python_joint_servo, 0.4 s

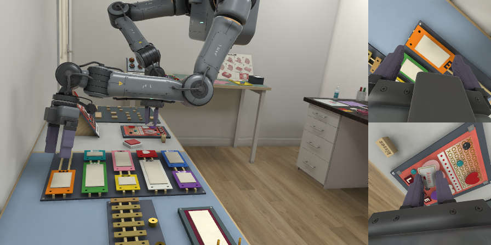R joints 79 8 -129 116 -56 -27 -55, 233 -58 882, 0 0 -100, 94 -35 0, 25. L joints 19 16 -6 80 1 -91 26, 567 390 926, 13 30 -95, 45 -87 -21, 94. Torso joints 636. Base. Camera 475 1273 1276, -27 -92 -27, -96 25 10
right.servo_j([1.373, 0.135, -2.259, 2.031, -0.985, -0.479, -0.964])
right.gripper.move(0.025)
left.servo_j([0.338, 0.285, -0.110, 1.400, 0.020, -1.593, 0.458])
left.gripper.move(0.094)
torso.move(0.636)
base.move(0.000, 0.000, 0.000)

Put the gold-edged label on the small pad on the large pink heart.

right.servo_j([1.309, 0.207, -2.244, 2.013, -0.988, -0.529, -1.383])
left.servo_j([0.338, 0.285, -0.111, 1.399, 0.020, -1.591, 0.458])
torso.move(0.637)
